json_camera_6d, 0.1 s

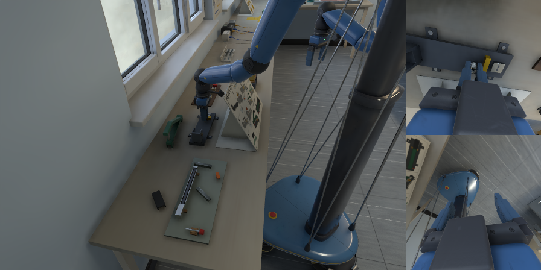R 555 -369 1229, 6 79 61, 81 -40 44, 94. L 9 -95 1286, 6 79 61, 23 -61 76, 15. Base. Camera 1501, -6 -79 -61
{"right": {"position": [0.555, -0.369, 1.229], "rotation": [-0.588, -0.466, 0.661, 0.807, -0.398, 0.437], "gripper": 0.094}, "left": {"position": [0.009, -0.095, 1.286], "rotation": [-0.971, -0.098, 0.217, 0.231, -0.607, 0.760], "gripper": 0.015}, "base": [0.000, 0.000, 0.000]}

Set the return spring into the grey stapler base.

{"right": {"position": [0.555, -0.369, 1.229], "rotation": [-0.588, -0.466, 0.661, 0.807, -0.397, 0.437], "gripper": 0.094}, "left": {"position": [0.010, -0.090, 1.290], "rotation": [-0.971, -0.099, 0.216, 0.231, -0.608, 0.760], "gripper": 0.010}, "base": [0.000, 0.000, 0.000]}
